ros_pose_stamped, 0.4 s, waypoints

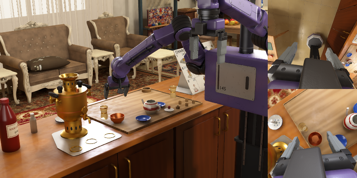R 374 -528 1089, -23 -51 -83, -92 40 1, 90. L 560 170 1409, 0 0 -100, 0 -100 0, 94. Base. Camera 1547 905 1684, -64 -71 -29, -73 68 -3
right_pose: {position: {x: 0.3741, y: -0.5281, z: 1.0890}, orientation: {x: 0.524, y: -0.799, z: 0.159, w: 0.248}}
right_gripper: {position: 0.0900}
left_pose: {position: {x: 0.5602, y: 0.1701, z: 1.4094}, orientation: {x: -1.000, y: 0.001, z: -0.001, w: 0.000}}
left_gripper: {position: 0.0940}
base: {forward: 0.0000, left: 0.0000, turn_left: 0.000}

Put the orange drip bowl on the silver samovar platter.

right_pose: {position: {x: 0.3700, y: -0.5259, z: 0.9982}, orientation: {x: 0.471, y: -0.806, z: 0.181, w: 0.309}}
left_pose: {position: {x: 0.5604, y: 0.1698, z: 1.4092}, orientation: {x: -1.000, y: 0.000, z: -0.001, w: 0.000}}
base: {forward: 0.0001, left: 0.0000, turn_left: 0.000}
